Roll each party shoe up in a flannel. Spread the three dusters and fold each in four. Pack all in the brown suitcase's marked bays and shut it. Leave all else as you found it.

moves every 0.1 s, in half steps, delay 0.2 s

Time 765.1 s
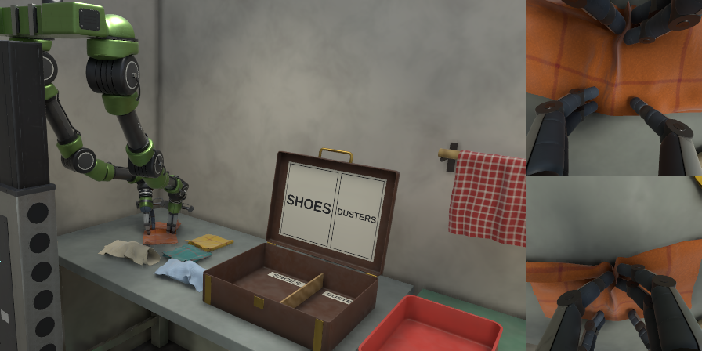C513 R406685738486599497509498400001t500492646i512512646m488507648e401589647 L382684737511599504508503400044t500531646i512470647m488469647e325598689

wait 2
L501502498
L501506498
L501508498
L500508500
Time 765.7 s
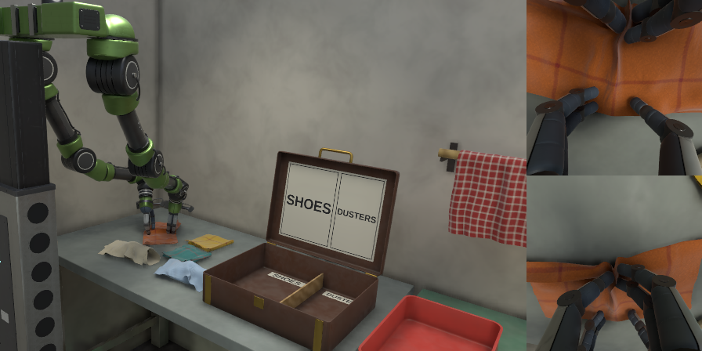C513 R406685738486599497509498400001t500492646i512512646m488507648e401589647 L382685737511599504508503400044t500531646i512470647m488470646e325597689

hold
L500506500m500500501
hold
L500504497
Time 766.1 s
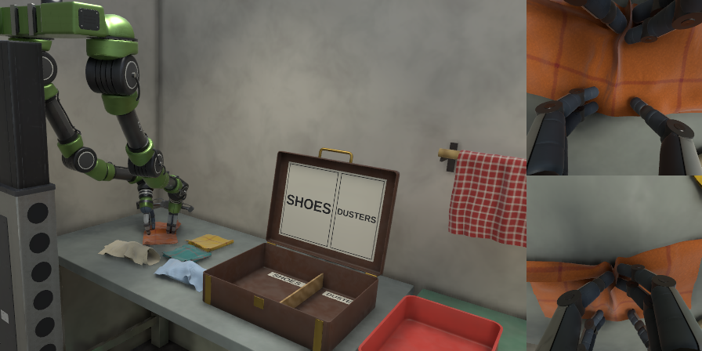C513 R406685738486599497509499400001t500492646i512512646m488507648e401589647 L382685737511599503508502400044t500531645i512470647m488470646e325597690

Lm500499501
hold
hold
L501506498500500500500
L500506500497500500500m500499501
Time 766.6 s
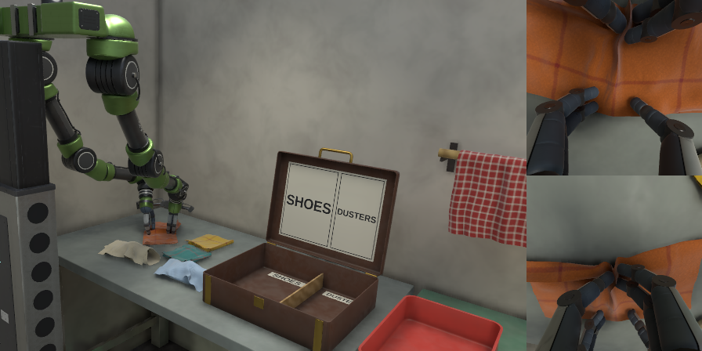C513 R406685738486599497509498400001t500492646i512512646m488507648e401589647 L382685737511599504508503400044t500531645i512470647m488470647e325597689

hold
L498504499m500498501
hold
L500506497
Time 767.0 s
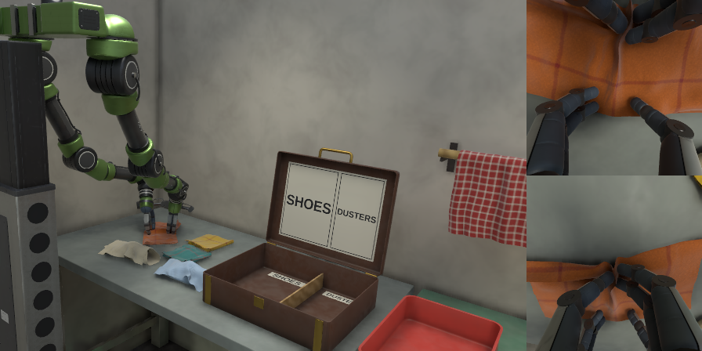C513 R406685738486599497509499400001t500492646i512512646m488507648e401589647 L382685738511599503508502400044t500531646i512470647m488471647e326597690

hold
Lm500497501
hold
Lt500499500
Lm500496501
hold
Lt500495500i500505500m500504500
hold
Lt500495500i500505500m500505500
Lt500495500i500505500m500505500
Lt500495500i500505500
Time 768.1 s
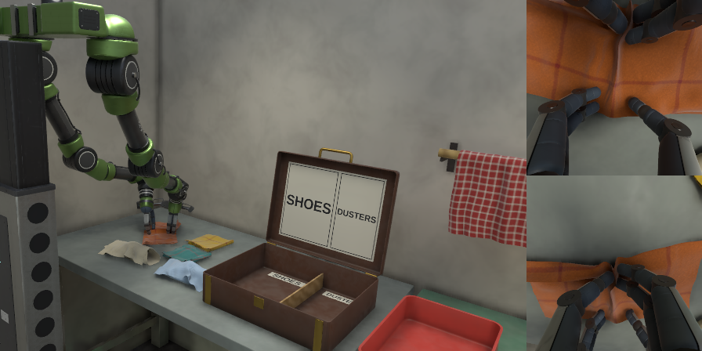C513 R406685738486599497509499400001t500492646i512512646m488507648e401589647 L382685738511599503508502400038t500528646i512474647m488473646e326597690

Lt500495500i500505500m500504500
L498506496t500495500i500505500m500504501
Lt500495500i500505500
Lt500495500i500505500m500504501
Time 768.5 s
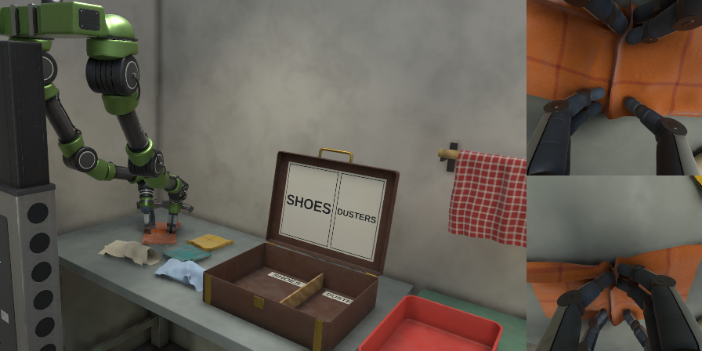C513 R406685738486599497509499400001t500492646i512512646m488507648e401589647 L382685738511599503508502400028t500523645i512479647m488476646e326597690

L498508496t500495500i500505500m500504500
Lt500495500i500505500m500505500
Lt500495500i500505500
L498506496t500496500i500505500m500504501
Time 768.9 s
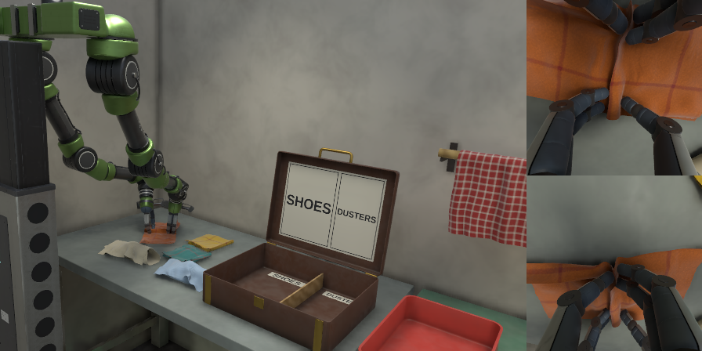C513 R406685738486599497509499400001t500492646i512512646m488507648e401589647 L382685738511599503508502400018t500517645i512485647m488480646e326597690

Lt500496500i500505500m500503501
Lt500496500i500506500m500503501
Lt500495500i500506499m500504500
Lt500499500i500507499m500501500
Li500508498m500499500
Lt500494497i500507497m500503499
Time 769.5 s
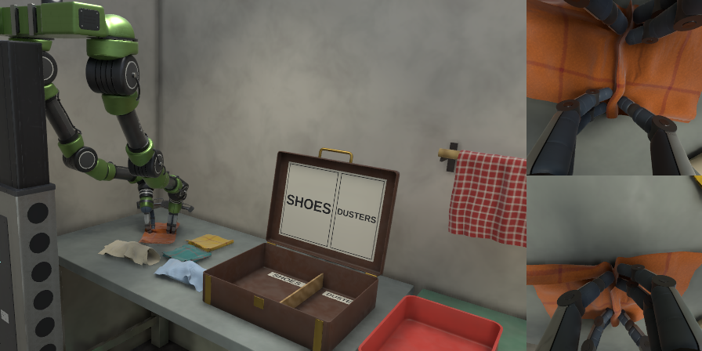C513 R406685738486599497509499400001t500492646i512512646m488507648e401589647 L382685738511599503508502400009t500513646i512489648m488484646e326597690

Lt500489496i500510496m500507498
Lt500485494i500513494m500510497
Lt500488495
Li500510495
L498506496
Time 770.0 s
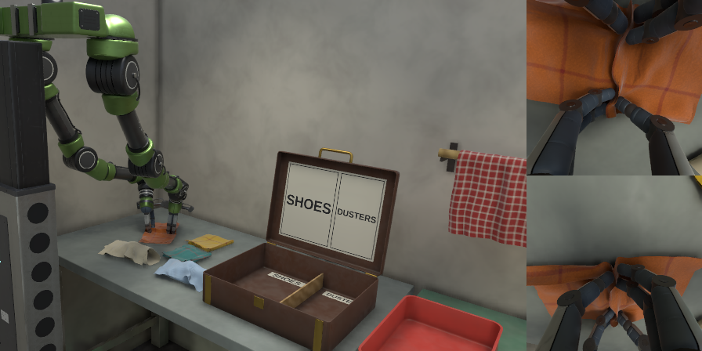C513 R406685738486599497509498400001t500492646i512512646m488507648e401589647 L382685738511599503508502400002t500508644i512492647m488487645e326597690

hold
hold
hold
Li500511495
L498508496
hold
L498506496
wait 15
R499498494500510500500 L498500496500508500500
R499490494500516500500 L498492496498516499500
R501482496500516500500 L498482496
R500474497 L498474496500508497500
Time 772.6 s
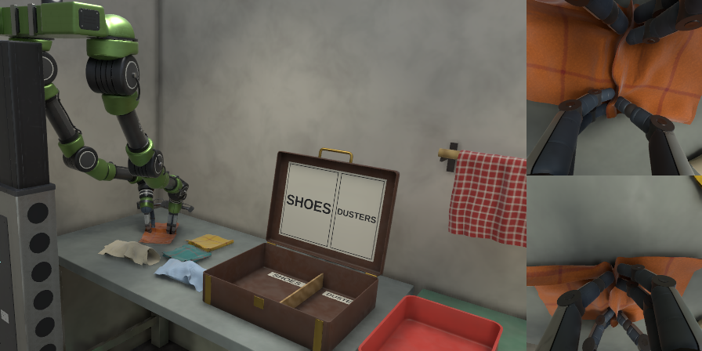C513 R406685738486599497508498400001t500492646i512512646m488507648e401589647 L382685738511599503507502400002t500508644i512492647m488487645e326597691

R500470497501504498500 L498470496
R500468497 L496468495
R501464498 L498466499501500498500
R501462498501500498500 L497464498501500498500
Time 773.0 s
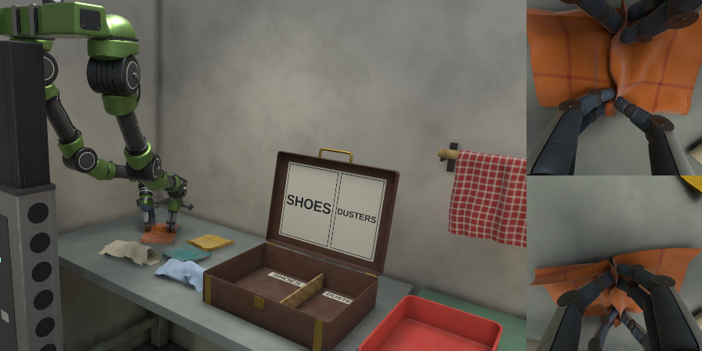C513 R406681738486599498500498400000t500492646i512511646m488507648e399592642 L382682737512599502501502400000t500508644i512492647m488488645e325597689

R501462498 L498462499502500497500
R501460498501500498500 L498460499
R501458498501498498500 L498458499502500497500
R498456499503496500500 L496456495502498497500
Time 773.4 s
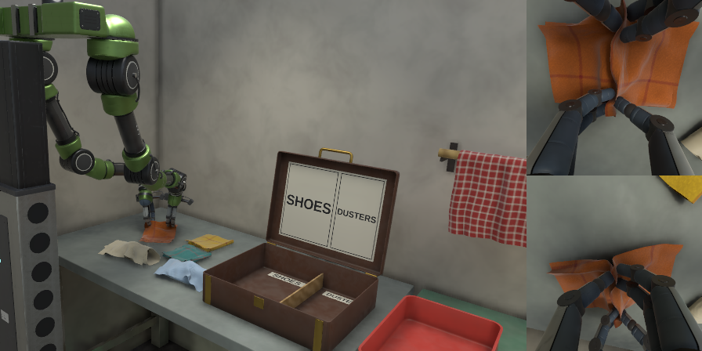C513 R406675738487599499500499400000t500492646i512511646m488507648e399594639 L382676737513599502501502400000t500508644i512492647m488488645e323599687

R499452502504492498500 L496454495502494497500
R498452503504490498500 L496452495505490496500
R498452506504486498500 L495452494505486496500
R494454508504484498500 L493452492507484498500
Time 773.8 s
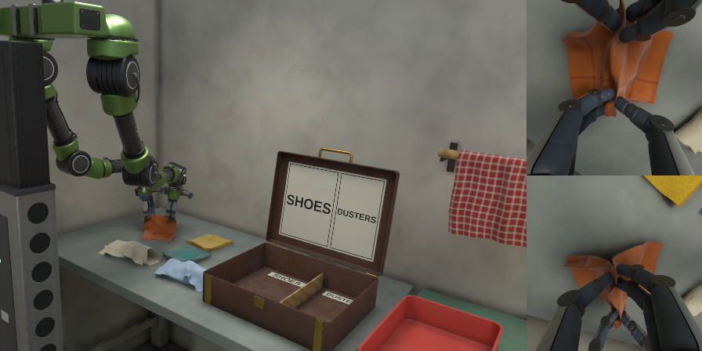C513 R406668738488599500502501400000t500492646i512511646m488507648e398595637 L382668737515599504502504400000t500508644i512492647m488488645e321600684

R494456511504482498500 L493454492507480498500
R493458512505480496500 L493460492507478498500
R492464514506478499500 L493466492506478499500
R489468514506476499500 L492470494506476499500
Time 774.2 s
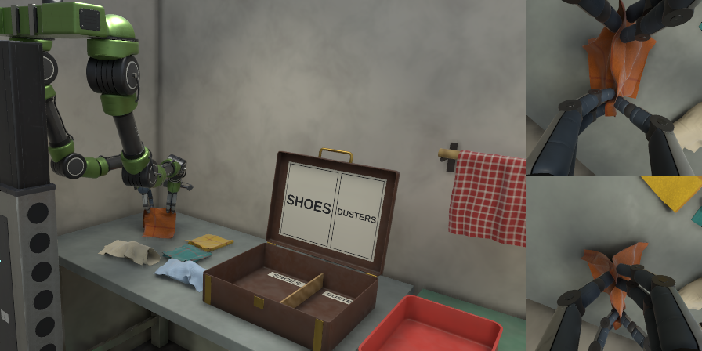C513 R405660740489599502511503401000t500492646i512511646m488507648e398595636 L381660737516598509512508401000t500508644i512492647m488488645e317602680

R485472519506472499500 L488472496504474498500
R480474523506468499500 L485476496504470498500
R474478528507466501500 L481478498503466500500
R468480531507464501500 L480480500504464501500
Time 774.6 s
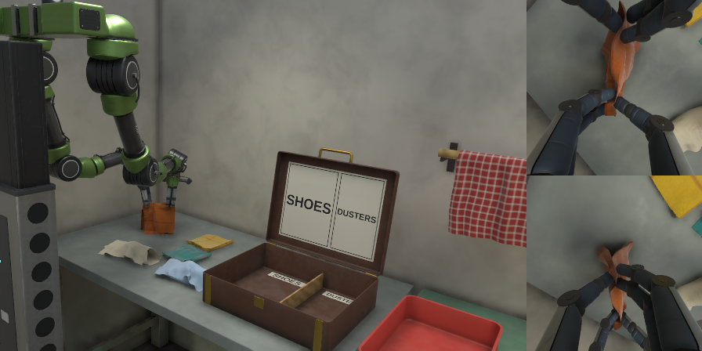C513 R403654742489599503525506403000t500492646i512511646m488507648e398594638 L380655736515598515526511404000t500507644i512492647m488488645e314603676

R466482534509462502500 L478482503504464501500
R464484533508462503500 L478486503504464501500
R464486533508464503500 L478488503503464500500
R466488532506464502500 L480490503503464500500
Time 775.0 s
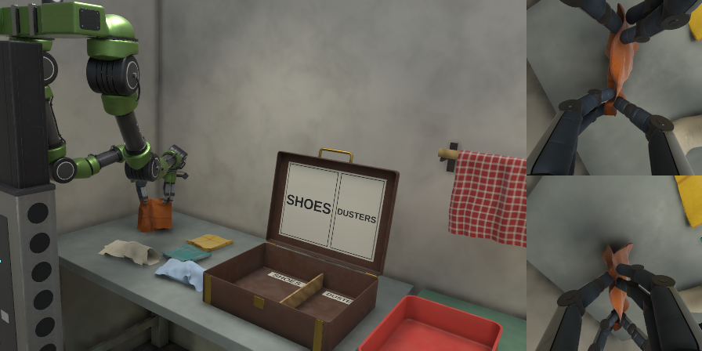C513 R398651748488599504545509411000t500492646i512511646m488507648e399591644 L377651737511597520545513412000t500507644i512492647m488488645e311604672

R466492527505466504500 L482492504503466500500
R469492524505470504500 L485494503502470501500
R481494515 L489496501502480501500
R491496508
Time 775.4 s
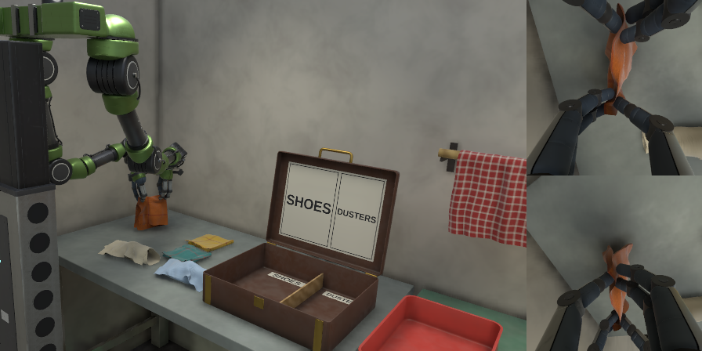C513 R392649753486599505563513423000t500492646i512511646m488507648e399585652 L373649738507597523563514423000t500507644i512492647m488488645e308605669

hold
hold
hold
hold
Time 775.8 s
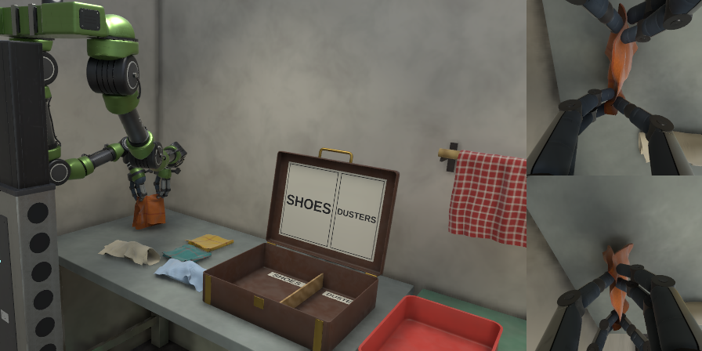C513 R389649755484599505568514428000t500492646i512511646m488507648e399583655 L372649738504597524569515429000t500507643i512492647m488488645e307605668

hold
hold
hold
hold
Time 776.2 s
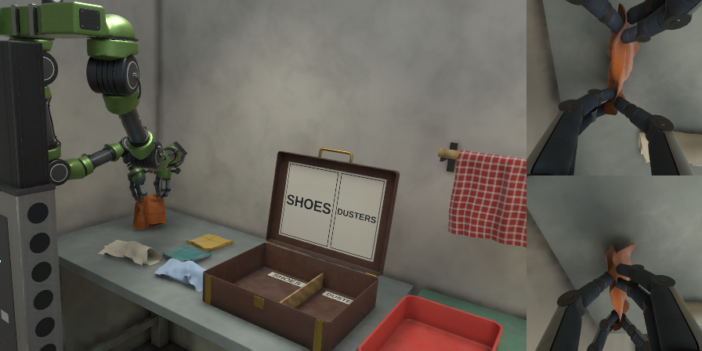C513 R389649755484599505568515428000t500492646i512511646m488507648e399583655 L372649738504597524569515429000t500507643i512492647m488488645e307605668

R508502493503498500500 L509502492
R514504488504498501500 L515506487502502501500
R519510482506498502500 L520510480503502502500
R523512477506500505500 L521512476
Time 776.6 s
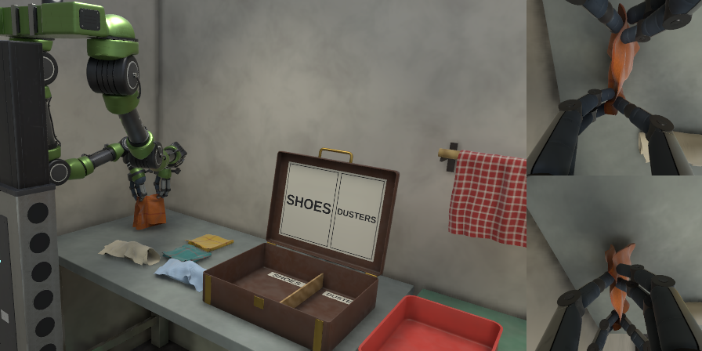C513 R390649755484599505569515429000t500492646i512511646m488507648e399583655 L372649738504597524569515429000t500507643i512492647m488488645e307605668

R525516474 L525516471503500502500
R526518472505500504500 L526518470505500504500
R528520471505500504500 L527520468
R529522469506500505500 L527522468505502504500
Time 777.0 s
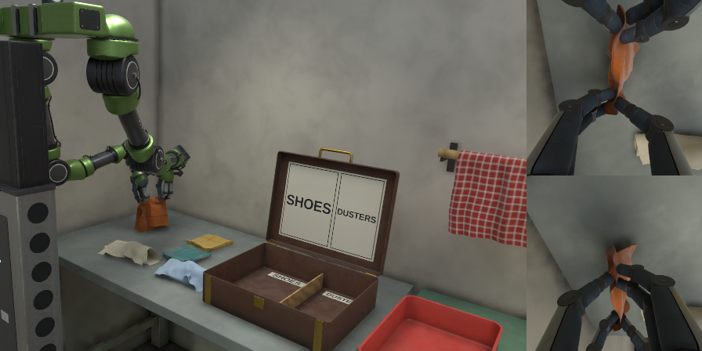C513 R393651752482598508569518430000t500492646i512511646m488507648e400586651 L376651735503597526569517429000t500507643i512492647m488488645e307605667

R530526468506500505500 L528526466505500504500
R532528469506500505500 L528530466505500504500
R532530469506500505500 L530532465505500504500
R532532469506500505500 L530534465505502504500
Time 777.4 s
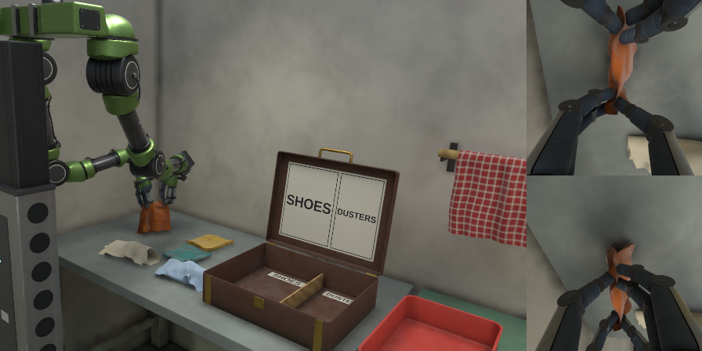C513 R398655747479597510568522430000t500492646i512511646m488507648e402589646 L380655730501596528568520430000t500507643i512492647m488488645e308605665

R530536468505500506500 L530536465504502505500
R532538469505502506500 L528536466505502504500
R532536469 L528536466505500504500
R532538469505500504500 L528538466
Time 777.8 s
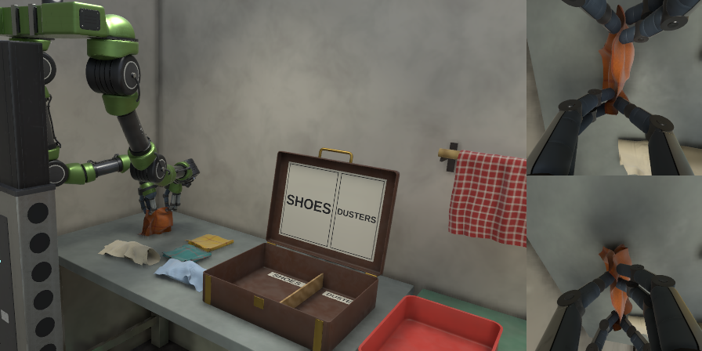C513 R403661742476596513568526431000t500492646i512511646m488507648e404592641 L385661725498595531568524430000t500507643i512492647m488488645e308605665

R529538469 L528538466503500502500
R529538469503500502500 L527540468503502502500
R526538472503500502500 L527540468
R526538472 L526538470503500502500
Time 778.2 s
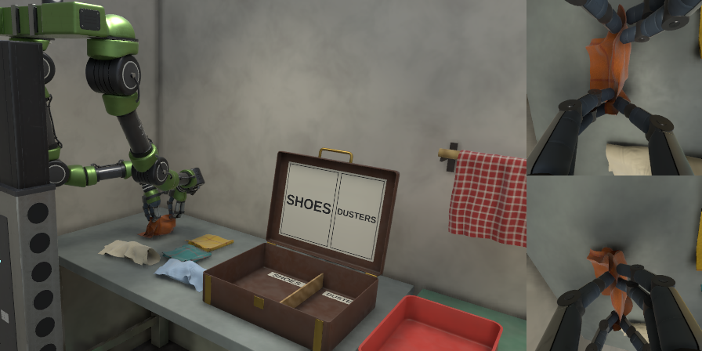C513 R408667737474595516567530432000t500492646i512511646m488507648e406593638 L391667720496594533567527431000t500507643i512492647m488488645e310605664

R525536474503500502500 L525536471
R524534476 L522536472
R524532476 L521534473
R523528477 L521530473500502500500
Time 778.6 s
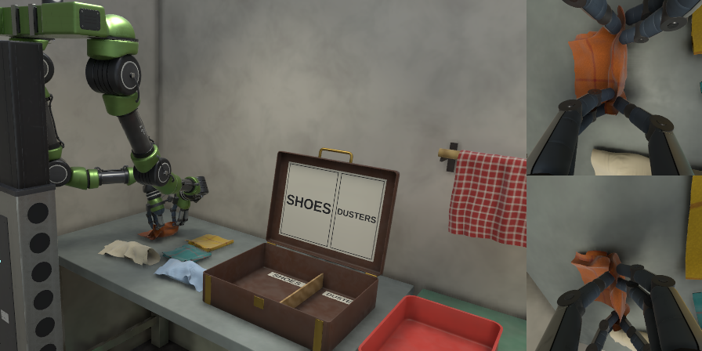C513 R413674732472595517567532433000t500492646i512511646m488507648e409593637 L395674715494594534567529432000t500507643i512492647m488488645e312605665

R523524477 L520526475
R522520479 L520522475
R519518482 L517520478
R518516483 L516516479
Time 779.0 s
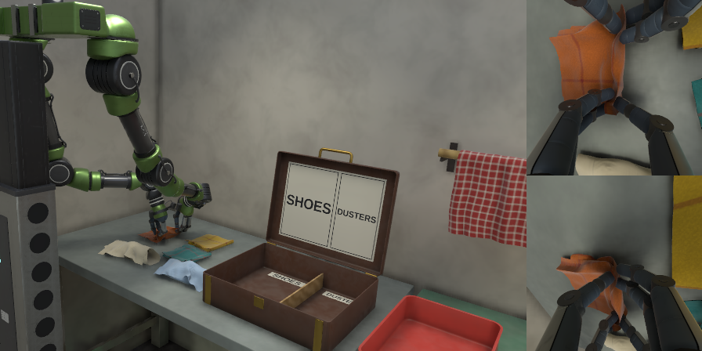C513 R417679728471594517566533433000t500492646i512511646m488507648e411593637 L399679711494594534567529431000t500507643i512492647m488488645e315605665

L511510486
hold
R501500498
hold
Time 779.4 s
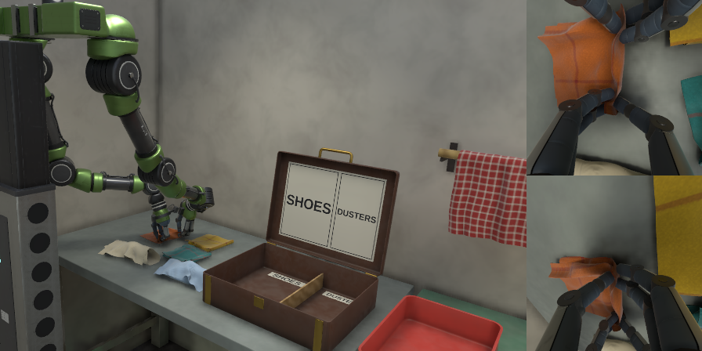C513 R420682725471594517566533433000t500492646i512511646m488507648e412593636 L402682708494594534567529431000t500507643i512492647m488488645e317604666

hold
R500494500 L497496498
R500480500e502482501 L497482498e502482501
R500462500e500464500 L498464496e502464501
R500444500e500452500 L500446497e502450501
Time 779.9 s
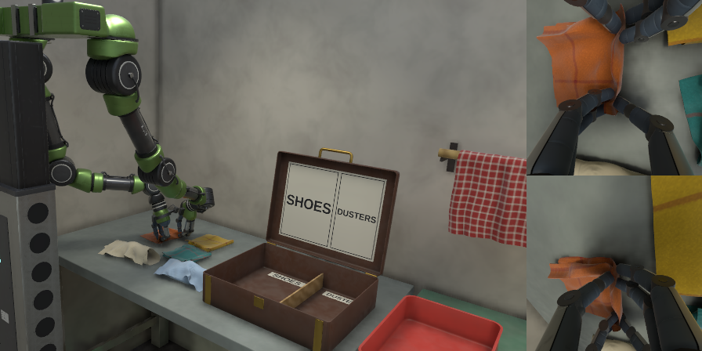C513 R420682725471594517566532433000t500492646i512511646m488507648e412593636 L402682707494594534567529431000t500507643i512492647m488488645e317604666

R500436500e498450496 L498438496e502448501
R499440502e498450499 L497442498e502448501
R499446502e500448503 L497448498e502450501
R499452502e504448505 L498454499e504450501
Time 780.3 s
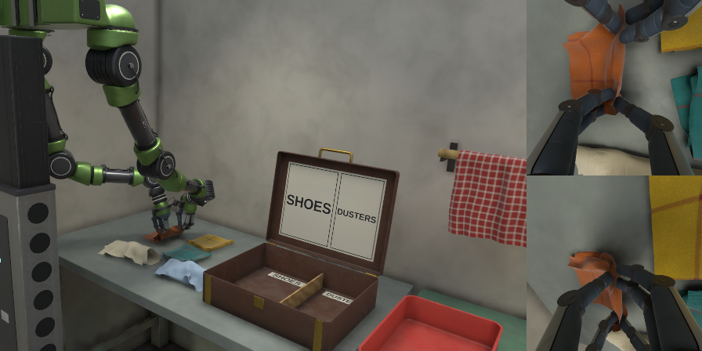C513 R420673725472594517566532433000t500492646i512511646m488507648e412587635 L402673707495594534567529431000t500507643i512492647m488488645e317598666

R500460500e506444512 L500462497e506450502
R500476500e507456513 Le506464502
Re507474511
hold
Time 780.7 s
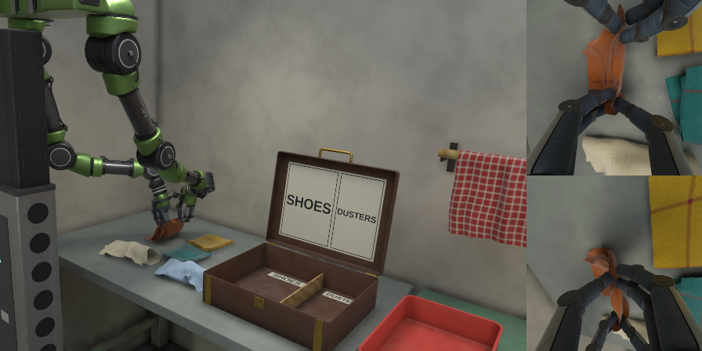C513 R420665725472594517566532433000t500492646i512511646m488507648e412578635 L402665707494594534567529431000t500507643i512492647m488488645e317589666

hold
hold
R499496502 L497496498
R494486505 L493488502502500501500
R489476507500502497500 L488478506502498501500
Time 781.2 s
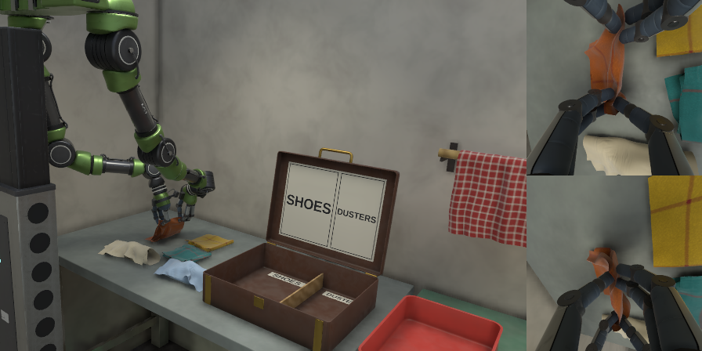C513 R420665725472594517566532433000t500492646i512511646m488507648e412575636 L402665707494594534567529431000t500507643i512492647m488488645e317587666

R485468509 L487470507500498500500
R485464509500502497500 L485466506498500499500
R487462507498502499500 L485464506498502499500
R489460507498504499500 L487462507498504499500
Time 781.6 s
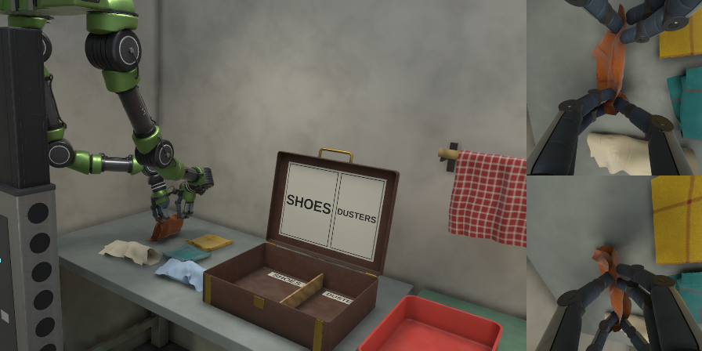C513 R418661726473595517566531432000t500492646i512511646m488507648e411577634 L401661709494594535567529432000t500507643i512492647m488488645e316587665

R492460504497504498500 L489460504500504500500
R495458504498506499500 L492460504500506500500
R496456502500506497500 L493458502500506500500
R497456500500508497500 L493458502500508500500
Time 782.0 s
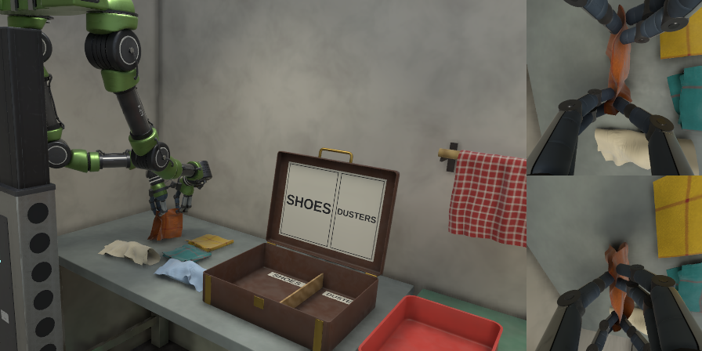C513 R417655727474595516566530431000t500492646i512511646m488507648e408579631 L399655710495594534566528430000t500507643i512492647m488488645e313587665

R500456497498510499500 L494456501500510500500
R503456492500512500500 L497456498500512500500
R511454483500518500500 L501456493500518500500
R521454473501524498500 L506456489500524500500
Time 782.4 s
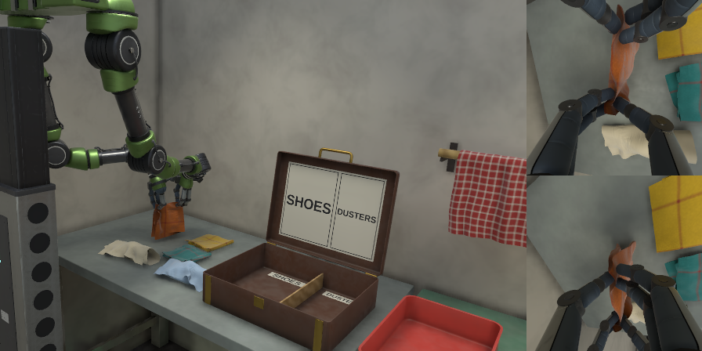C513 R417648727476596517562529427000t500492646i512511646m488507648e406581628 L398648711497594534563528427000t500507643i512492647m488488645e312588664

R528454464501532498500 L512456484502532501500
R533456454501538498500 L517456481502536501500
R536458450503542500500 L520458477502538501500
R537460445501542498500 L523460477500540500500
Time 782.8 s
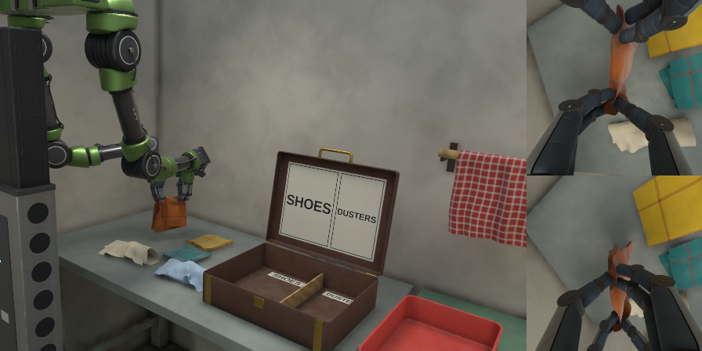C513 R420640722479596521551529419000t500492646i512511646m488507648e403584620 L400640709502594534551528419000t500507643i512492647m488488645e312588664

R537464445501540498500 L524462476500538500500
R536466447501538498500 L524466476500536500500
R534470446501536498500 L527468475502536501500
R536470444501536498500 L530470475502536501500
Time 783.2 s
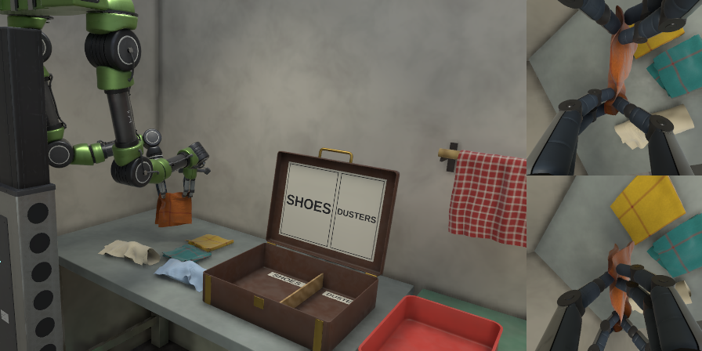C513 R427634713485596526530529409000t500492646i512511646m488507648e399587609 L404634705510594533531529409000t500507643i512492647m488488645e315587665

R537472443500536500500 L531472473500536500500
R538474441500536500500 L533474470500536500500
R536476440500534500500 L534474468500534500500
R536478440501534498500 L534476468500534500500
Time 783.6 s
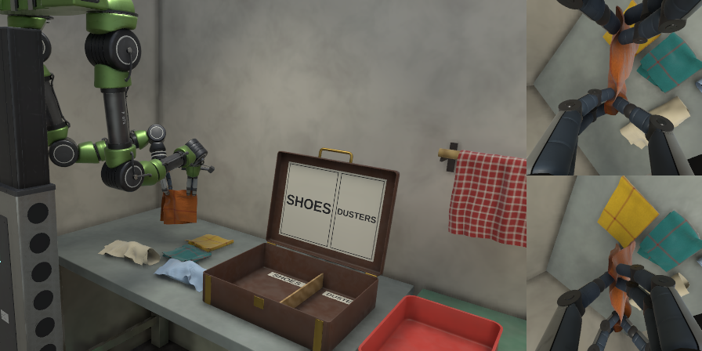C513 R434629704491595529510530405000t500492646i512511646m488507648e394588600 L410629701516594531510530405000t500507643i512492647m488488645e320586667

R535480438501534498500 L537478468501534498500
R536480440501532498500 L537480468501532498500
R535482441498530499500 L538482467500530500500
R534484443498528499500 L538484467498528499500
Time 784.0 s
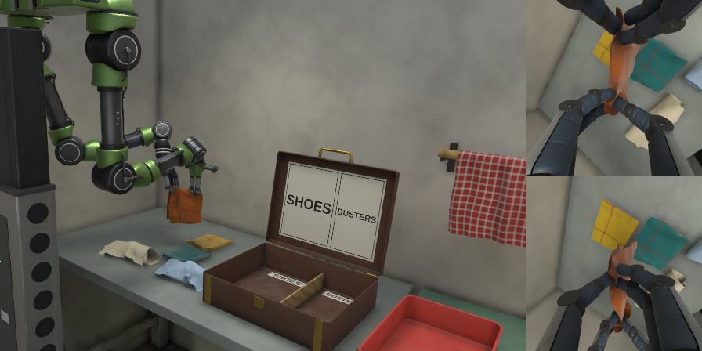C513 R440625693497595531490530405000t500492646i512511646m488507648e389588592 L417625695523593527491530405000t500507643i512492647m488488645e325585668

R534486443498528499500 L538484467498528499500
R534486443500528497500 L540486465498528499500
R531488443500528497500 L540486465500528500500
R531488443500526497500 L538488464500526500500
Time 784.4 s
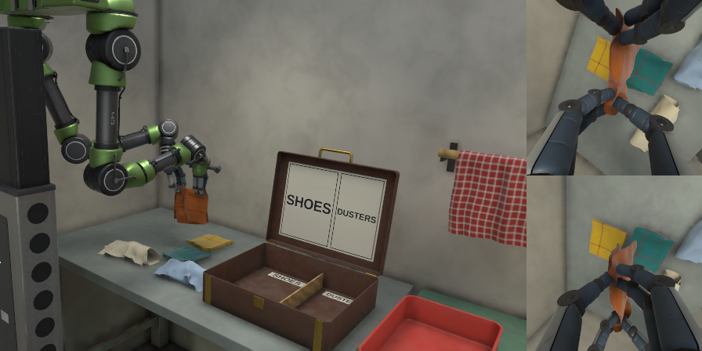C513 R447622683503595530475530408000t500492646i512511646m488507648e385588587 L424622690528593523475530408000t500507643i512492647m488488645e331583668

R530488445500524500500 L537488465500524497500
R532488446500522500500 L537488465498522499500
R531490450498520499500 L537490465498520499500
R532492452498518499500 L538490467500518500500
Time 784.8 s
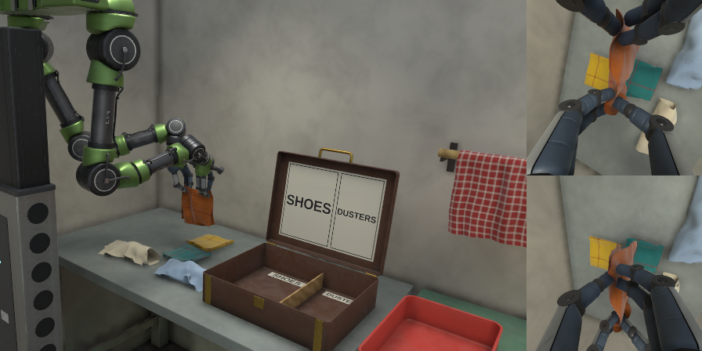C513 R453620674508595530461530413000t500492646i512511646m488507648e380587584 L431621683531593518461530413000t500507643i512492647m488488645e338580668

R533494454498516499500 L537492465500514500500
R531494456500514500500 L537492465500512500500
R530494458500512500500 L534494466498510499500
R531494460500510500500 L536494467500510497500
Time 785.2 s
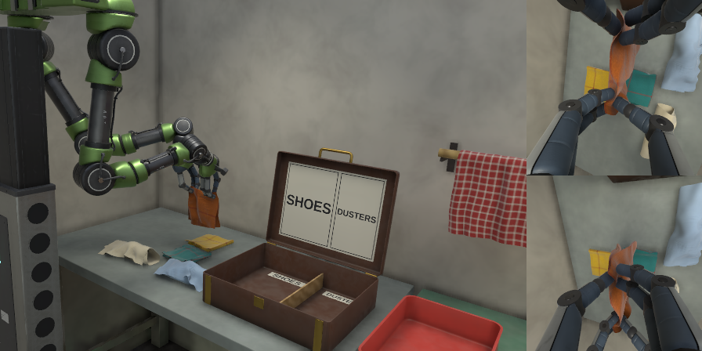C513 R459619666511595528452530418000t500492646i512511646m488507648e377587583 L438619678532593515452530417000t500507643i512492647m488488645e344577667

R529496462498508499500 L533494470501508498500
R530496465498506499500 L533494470500508500500
R528496466498506499500 L530494470500506500500
R527496468500506500500 L529496472498506499500
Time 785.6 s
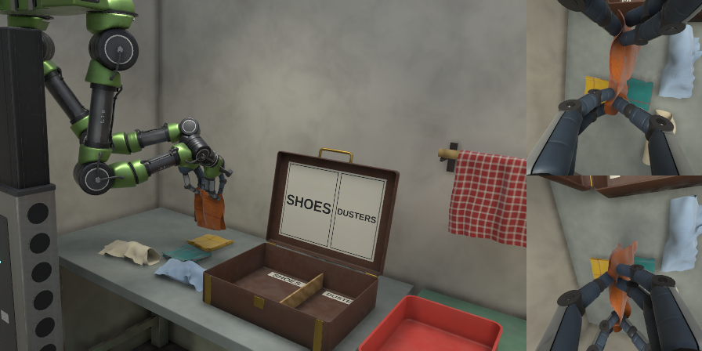C513 R465619659513595528447530421000t500492646i512511646m488507648e376587585 L445619672534593513448530420000t500507643i512492647m488488645e350574666

R526496470500506500500 L528496474500506500500
R525496471 L525496474
R524496473 L526496477500504500500
R521496476500502497500 L523496477
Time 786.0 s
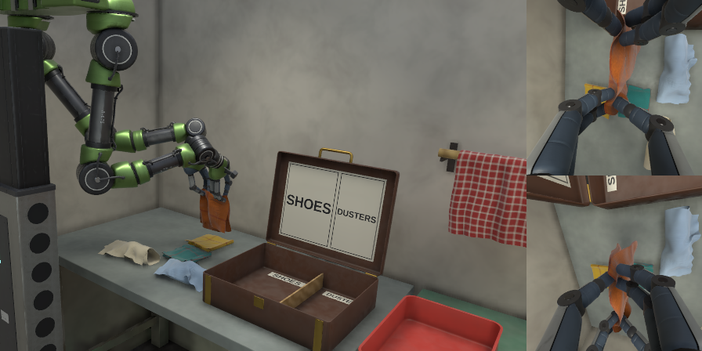C513 R470618653513595527445530422000t500492646i512511646m488507648e377587587 L451618667534593511445529422000t500507643i512492647m488488645e355571665

R520496477 L520496480
R517498481500502500500 L517496481
R513498487 L510498487
hold
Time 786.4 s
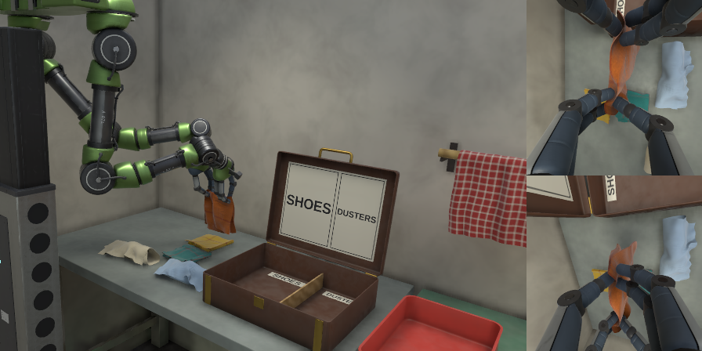C513 R474618649514595527444530423000t500492646i512511646m488507648e378587588 L455618663534594511444529423000t500507643i512492647m488488645e360567664

hold
hold
hold
hold
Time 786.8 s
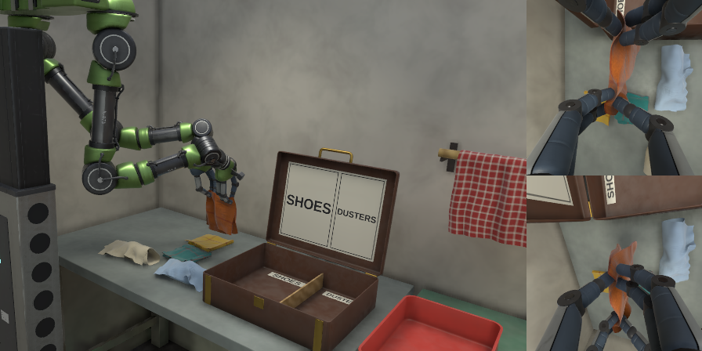C513 R476618648514595527443530423000t500492646i512511646m488507648e379588589 L457618662534593511444529423000t500507643i512492647m488488645e361566663

R496498499
R494498501 L494498501
R495498504
hold
hold
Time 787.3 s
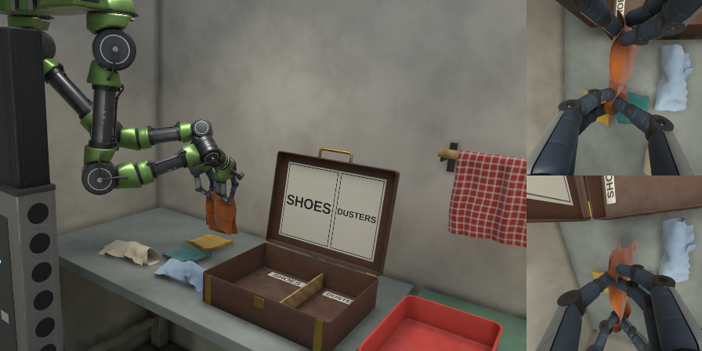C513 R476618648514595527443530423000t500492646i512511646m488507648e379588589 L456618662534593511444529423000t500507643i512492647m488488645e361566663

hold
hold
B500497500
B500492500
B500485500
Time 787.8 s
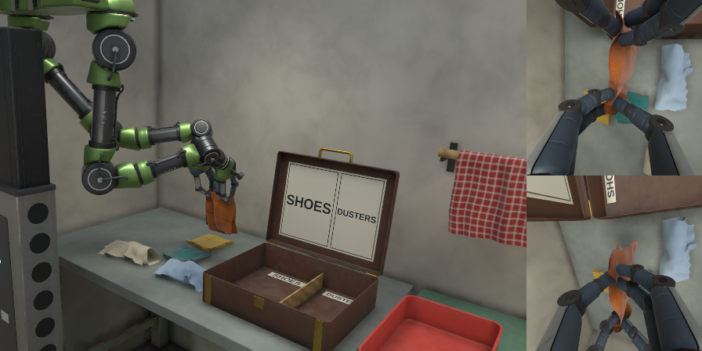C513 R475618649514595527443530423000t500492646i512511646m488507648e379588589 L456618662534594511444529423000t500507643i512492647m488488645e361567663

B500478500
R502500494 B500471500
B500465500
B500459500
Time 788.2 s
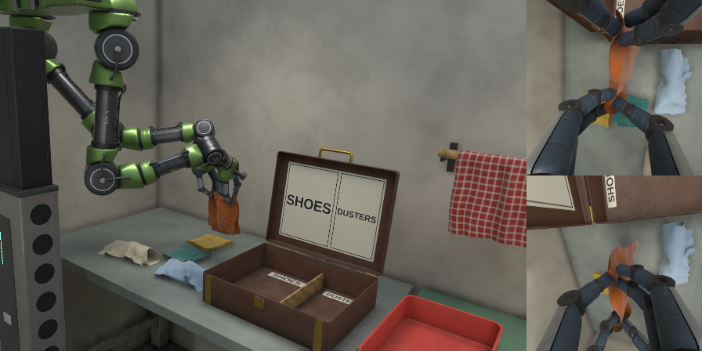C513 R479618646514595527444530423000t500492646i512511646m488507648e383588586 L460618660534593511444529423000t500507643i512492647m488488645e366566660

B500454500
B500450501
B500446501
B500442500
